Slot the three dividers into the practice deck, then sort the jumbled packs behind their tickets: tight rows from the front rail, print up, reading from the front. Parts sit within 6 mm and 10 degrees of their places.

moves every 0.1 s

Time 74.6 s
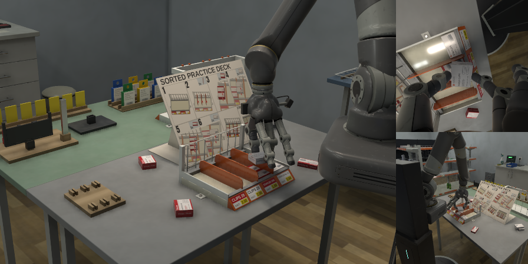C522 R546643572505599490537489408045t500464676i530612666m500532678r470614666e594492566

R459501468498467500500
R468502476499476500500
R481504485499486500500
R492505494499495501500
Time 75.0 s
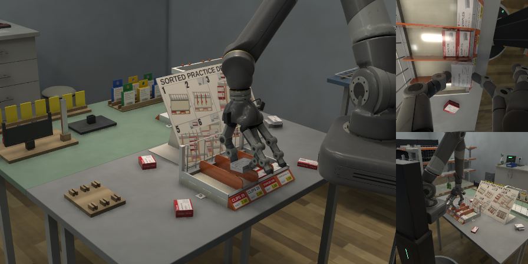C522 R532644561510599491569486429045t500464676i530612666m500532678r470614666e583496570

R498503499
hold
hold
hold
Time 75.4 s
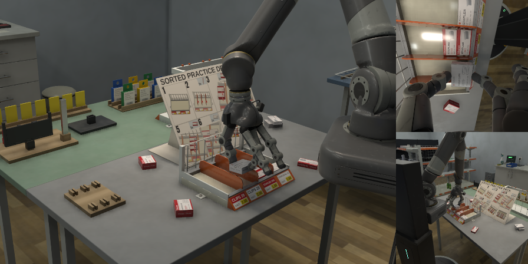C522 R531645561509599490570486430045t500464676i530612666m500532678r470614666e583497571

R501502500
R501506499501500501500
R501512499
R500516500
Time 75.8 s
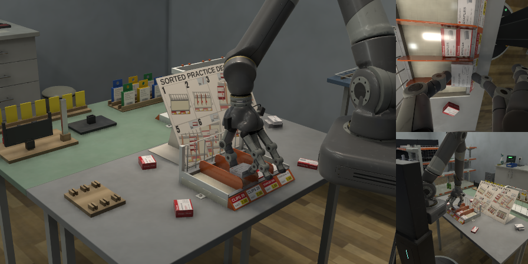C522 R531649560509599491570488429045t500464676i530612666m500532678r470614666e581498572

R500518501
R500518500
R500513499
R500507500m500498500
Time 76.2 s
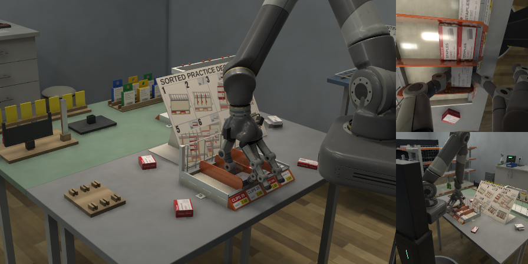C522 R531656560509599491570487429045t500464676i530612666m500532678r470614666e575502576

R500503500t500501500m500499500
R500501500t500499500m500501500
Rt500497500m500502500
Rm500502500
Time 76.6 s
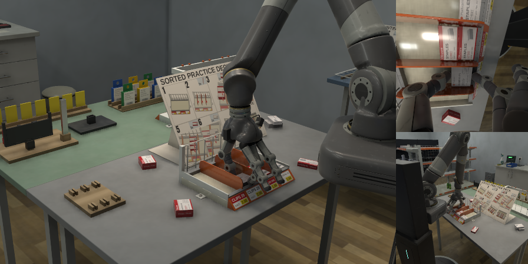C522 R531656561508599491570488429048t500462676i530612666m500533678r470614666e575503576

Rm500502500
Rt500499500i500503498m500503500r500503498
Ri500507495r500507495
R501500499i500508494r500508494
R503500497i500508494r500506494
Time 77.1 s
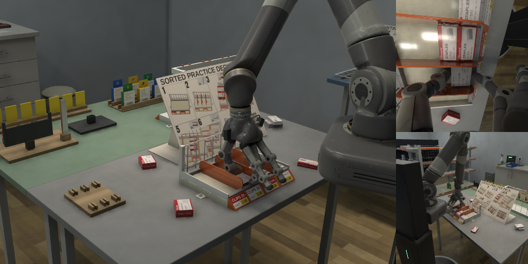C522 R532657560508599491570488429052t500461676i530619661m500536678r470621660e575503576

R504499496i500506496r500504496
R503499497i500504497r500504497
R502500498
Rt500501500
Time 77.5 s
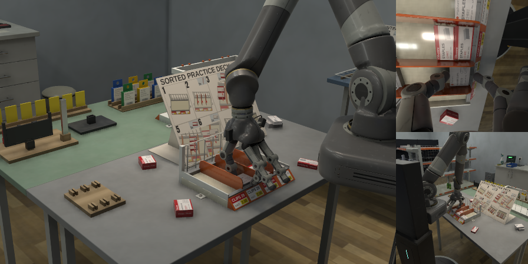C522 R533656559508599491570488429053t500460676i530624658m500536678r470623659e575502575

Rt500502500
hold
Rt500503500
hold
R499499501
R498497502t500504500
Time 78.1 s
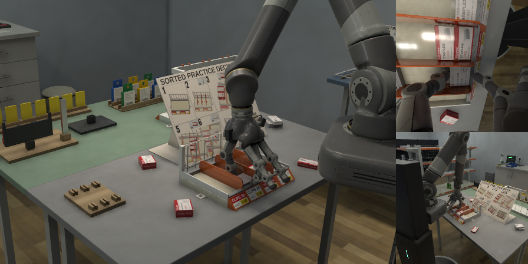C522 R532656559508599491570488429053t500460676i530624657m500536678r470625657e575502575

R498490502
R499480501500501500500
R501466502500507500500t500500499
R502456505500516500500t500501500m500499500
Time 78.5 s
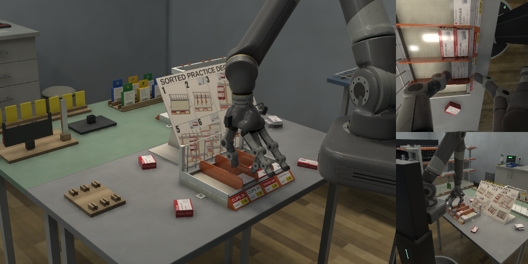C522 R532644560507599491564488424050t500463676i530624657m500536678r470625657e582497570

R506461511500528500500t500503499i500498502m500496499r500497503
R511473517500539500500t500501500i500501499m500498500r500500501
R515487523500546500500t500502499i500498502m500496499r500498502
R519496526501549500500t500499500i500501499m500500501r500501499
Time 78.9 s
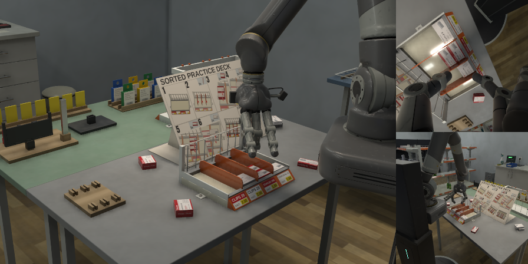C522 R536635567502599489518489402046t500464676i530624658m500534678r470624658e594488557

R520500526501549500500
R520500525501548500500
R521500525501548499500i500502498
R522500525501549499500i500503497
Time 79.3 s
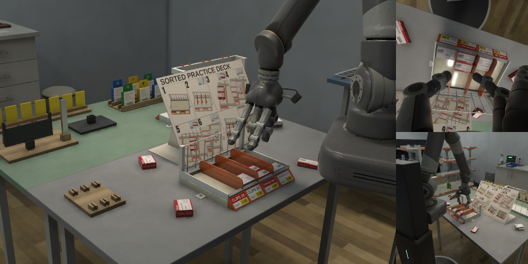C522 R546635580494600493438490422047t500464675i530622659m500534679r470623659e597486551

R522500524501548499500
R522499523501548499500
R522499523501548498500
R522500522500548498500
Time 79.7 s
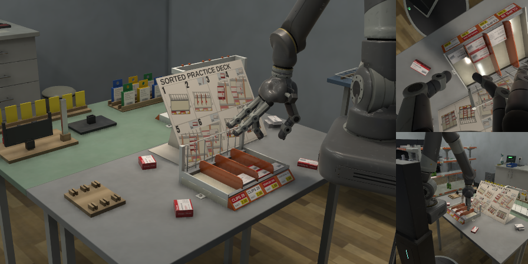C522 R556634591492600499401492486047t500464675i530622659m500534679r470623659e599485548

R523500522500548498500
R524500521500548498500i500504496
R525500520500549498500
R525500519500549499500
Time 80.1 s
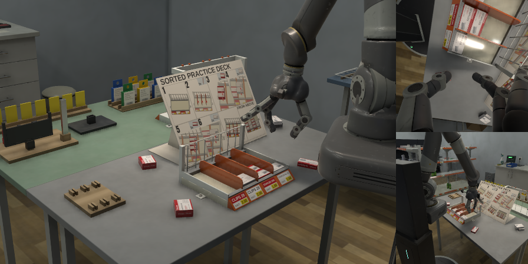C522 R567635600495600503419494558047t500464675i530622659m500534679r470623659e599485548

R526500518500548499500
R527500516500548498500
R529500513499549499500e504501503
R529501510499548499500e505501504
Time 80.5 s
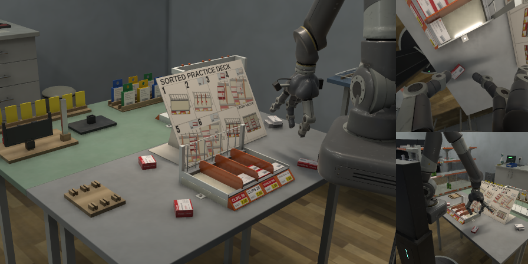C522 R579635607498600504481496598047t500464675i530622659m500534679r470623659e600486550

R528509506499546499500
R522520502499542499500
R514533499499531500500
R508540499500520500500
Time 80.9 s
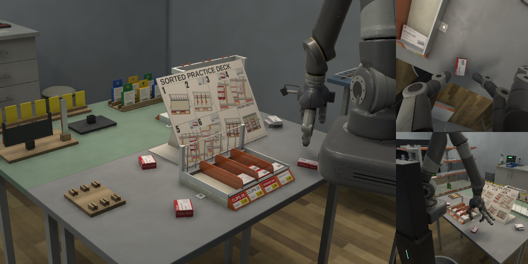C522 R588645608500600502536498593047t500464675i530622659m500534679r470623659e599488559

R503533499501509499500
R500521499501502499500
R500510498
R500503499
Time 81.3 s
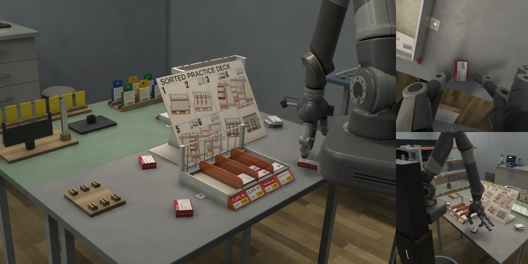C522 R588654608501600502541497591047t500464675i530622659m500534679r470623659e596493569

hold
hold
R499504500
R499510500
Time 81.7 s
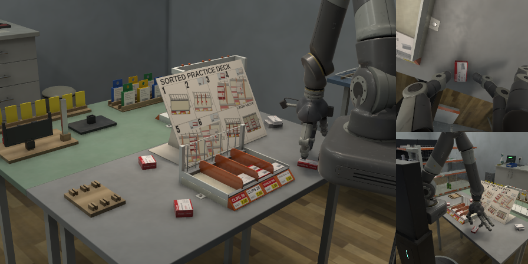C522 R588654608501600503541497591047t500464675i530622659m500534679r470623659e595494569

R499517499
R499521499
R499518499
R500511500500500501500
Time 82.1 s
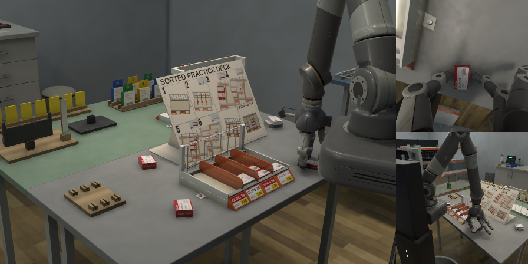C522 R587662608501600502541497591047t500464675i530622659m500534679r470623659e593499577

R500505500
hold
hold
Rt500503500i500503498m500495499
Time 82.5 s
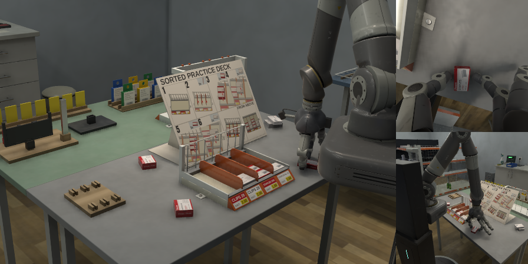C522 R587664608501600502541498591047t500464675i530622659m500534679r470623659e593500579

Rt500504500m500494499
Rm500494500
Rt500504500m500495500
Rt500504500m500495500
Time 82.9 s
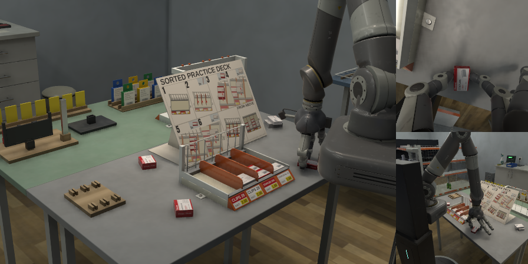C522 R587663608500600502541498591037t500468675i530624657m500528678r470623659e593499579

Rt500504501m500495500
Rt500499501m500499500
Rt500501500i500497503m500496499r500499500
Rt500501499i500494505r500498502
Rt500504499i500493506m500495499r500498502
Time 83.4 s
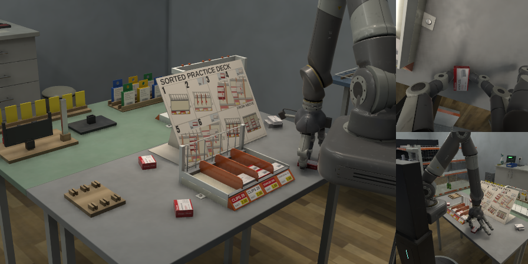C522 R587663608500600502541498591034t500469676i530621660m500526678r470619662e593499579

Ri500494505r500499500
Ri500494504r500499500
Rr500499501
R500499500i500497502r500495503
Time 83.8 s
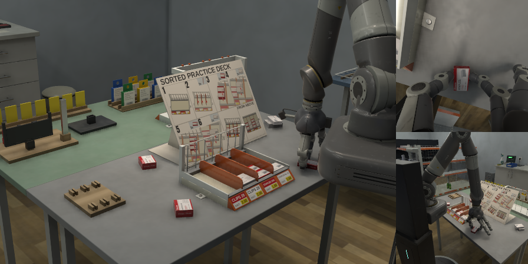C522 R587663608500600502541498591033t500469676i530614665m500526678r470619662e593499579

R500491500
R499480499500501500500i500499501r500497502
R492465497500507500500r500499501
R483456495501515501500
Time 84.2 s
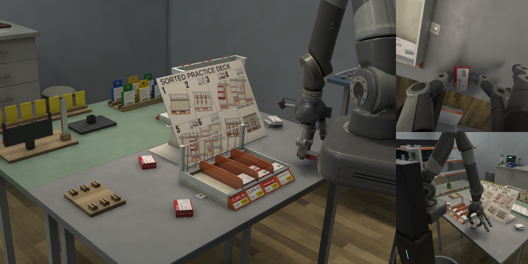C522 R586655607500600503545498589033t500469676i530613666m500526679r470614665e594494569

R474464492502525502500
R468478490502531503500
R465487491503532503500
R467493492503530502500
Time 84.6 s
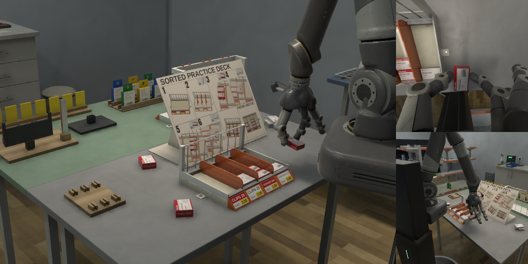C522 R571643603499600508582497557033t500469676i530613666m500526679r470613666e590488553

R470498492503528501500
R471501494503527501500e482502492
R471500494503527501500e481502492
R473500494503526501500e479503490
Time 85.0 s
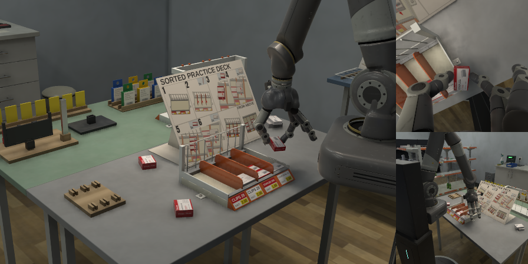C522 R559642600502599512598496519033t500469676i530613666m500526679r470613666e582488548

R473500495504525500500e476504488
R474500495504525500500e475505487
R474500491503525500500e475506484
R475500486503526499500e475507481
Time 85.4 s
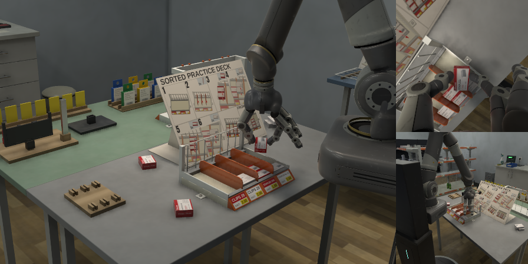C522 R547643596508599515598496480033t500469676i530613666m500526679r470613666e571490542

R476500483503527499500
R476500483503527499500
R478500485503524498500
R481501486502522498500
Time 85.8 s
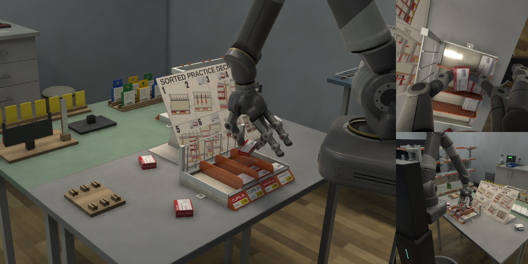C522 R537643589516597515582495443033t500469676i530613666m500526679r470613666e561494533

R483502487502520498500e473514476
R488502492501514499500e475514476
R492502496501507499500
R498502499500503500500
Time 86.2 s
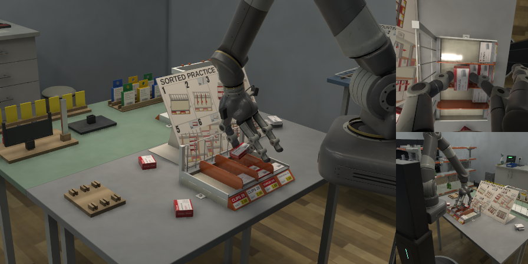C522 R533643586521597514570495429033t500469676i530613666m500526679r470613666e552499524

hold
hold
hold
R500503500499501499500
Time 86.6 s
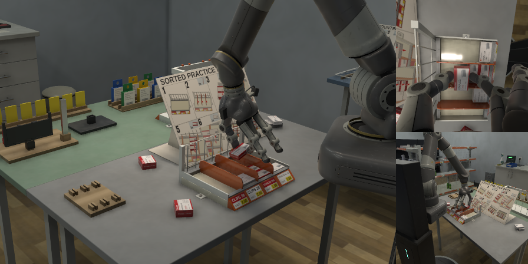C522 R533644586521597513570495429033t500469676i530613666m500526679r470613666e551499525

R501507500498501499500e490508500
R500512500e485512497
R500516499e482514496
R500518500500501500500e481515496
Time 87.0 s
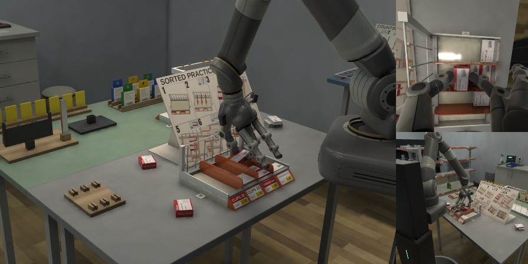C522 R533650585522597511569493428033t500469676i530613666m500526679r470613666e545504524

R501518501e482516497
R501514500e487512497
R500508500t500502500m500496499e493507498
R500503500t500501500m500499500e497503499
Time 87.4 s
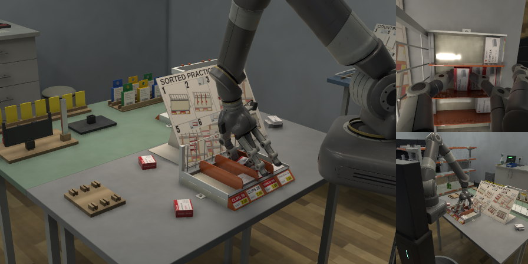C522 R533655586522597511569493428034t500469676i530613666m500526678r470613666e539509522

R500501500t500499500m500501500
Rt500498500m500502500
Rt500496500m500504500
hold
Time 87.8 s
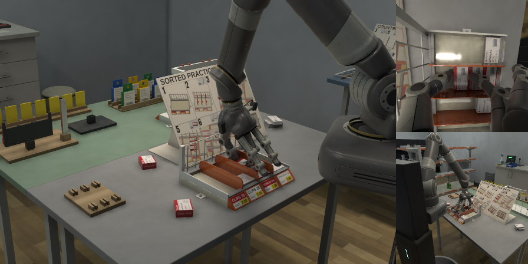C522 R533655586522597511569493428037t500467676i530613666m500527678r470613666e539509522

Rt500499500
Rm500504501
Rm500504501
Rt500500499m500505501
R501500499e498503495
Re497504493
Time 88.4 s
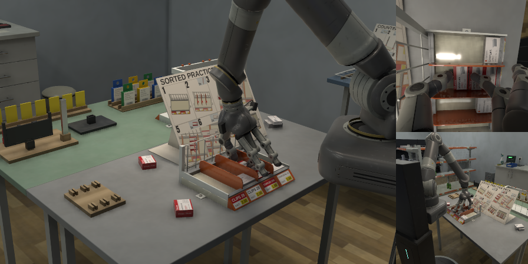C522 R533655586522597511569493428041t500466676i530613666m500530678r470613666e539510521

Rm500503501
hold
Rt500501500m500502501
hold
Rm500501501
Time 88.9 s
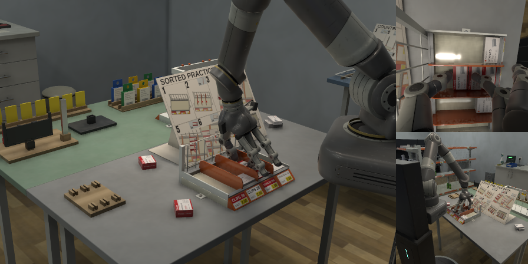C522 R533655585522597511569493428042t500467675i530613666m500532679r470613666e538510520

R500500500e498502496
R501492500e501500490
R500482499500498500500e508494485
R496466495499492501500i500505496m500500499r500505496e524480484
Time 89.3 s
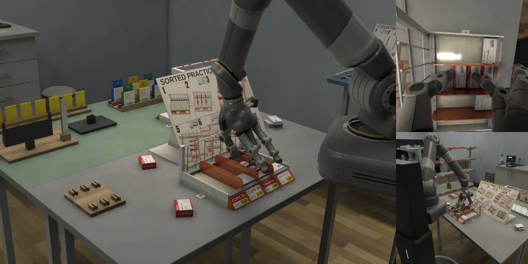C522 R533652585522597511569493428043t500467675i530613666m500533679r470613666e540509516

R492457489497484502500t500496501i500508494m500503499r500508494
R485463479495471504500t500488501i500509493m500511499r500509493
R477477469493460505500t500488500i500507494r500507494
R471489463491454504500
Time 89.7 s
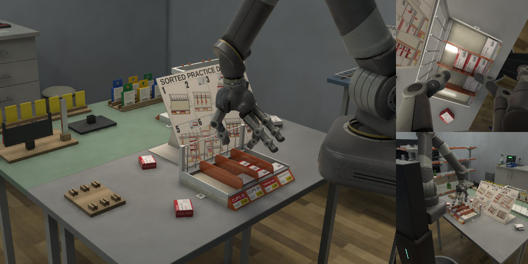C522 R527636576511599511593494464058t500459676i530622659m500541679r470622660e559495515

R469496461489452502500i500503498r500503498
R468499459489450500500t500498500
R468500459489451499500
R467500458488451497500
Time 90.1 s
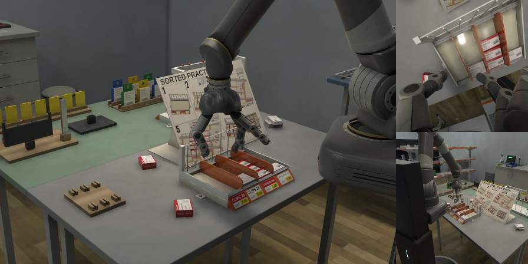C522 R513635558506600501592494539065t500455676i530625657m500544678r470625657e563493519

R467500459489451495500
R466500459491451493500
R466501460492452491500
R468507463494453490500
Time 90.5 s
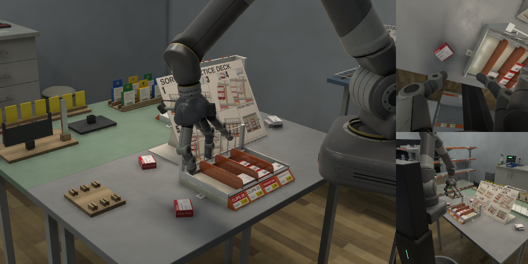C522 R498635539519598497539495592066t500455676i530625657m500544678r470624657e552499518

R472516468496456491500
R482528477497467493500
R491536488499479496500
R496532496500490499500
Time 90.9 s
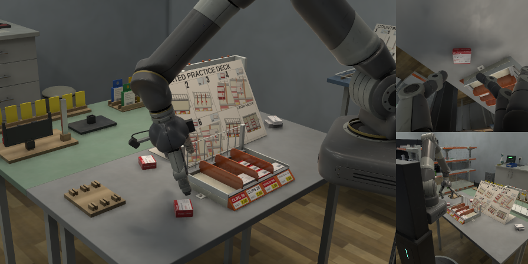C522 R491644529530595506490497599066t500455676i530625657m500544678r470624657e538511513

R499521499500497500500
R501510501
hold
hold
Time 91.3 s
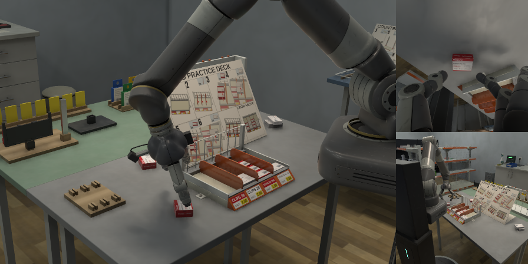C522 R490652529530595508484497599066t500455676i530625657m500544678r470624657e535514513

hold
R500504500
R499509501499499500500
R499517501
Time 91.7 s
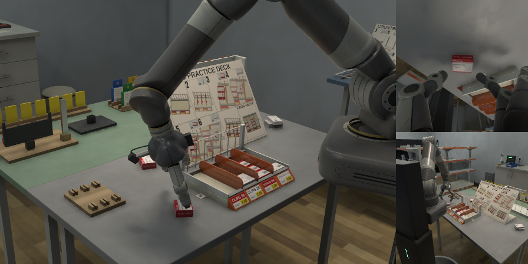C522 R490654529530595507484498599066t500455676i530625657m500544678r470624657e534515513

R499521501500499501500t500504500m500495500
R500518501t500505500
R500511500t500505500m500495500
R500505500t500505500m500494500
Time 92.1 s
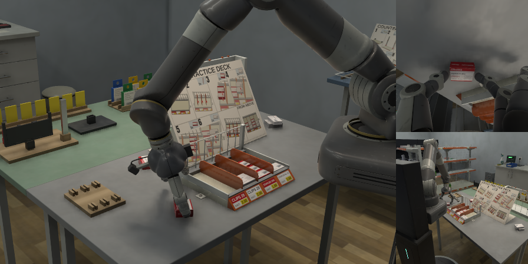C522 R490661529530595508483498598058t500458676i530625657m500539678r470624657e531519513

R500502500t500505500m500494500
Rt500505500m500494500
Rt500501500m500497499
Rt500502500i500498502m500495499r500497502
Rt500502499i500496504r500495504
R500499500i500495504r500494505
